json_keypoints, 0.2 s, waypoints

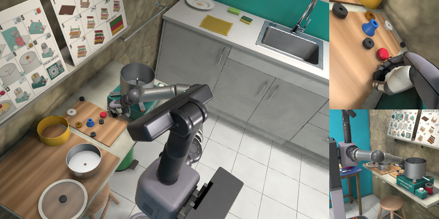R 517 -251 22, 0 0 -100, 95 32 0, 20, tips 13 22 104, 20 54 106, 5 55 105, -8 34 54. Base. Camera -66 347 1020, 31 -60 -74, -79 -60 16
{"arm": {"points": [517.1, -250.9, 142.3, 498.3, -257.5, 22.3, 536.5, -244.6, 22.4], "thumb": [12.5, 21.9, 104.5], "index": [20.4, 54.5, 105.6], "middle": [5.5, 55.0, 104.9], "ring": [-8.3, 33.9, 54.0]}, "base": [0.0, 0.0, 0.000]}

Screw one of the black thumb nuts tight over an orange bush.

{"arm": {"points": [514.6, -251.4, 146.6, 502.7, -255.5, 26.5, 527.0, -247.5, 26.6], "thumb": [12.6, 25.9, 103.4], "index": [19.7, 50.0, 104.6], "middle": [5.5, 53.0, 103.9], "ring": [-8.3, 33.9, 52.0]}}
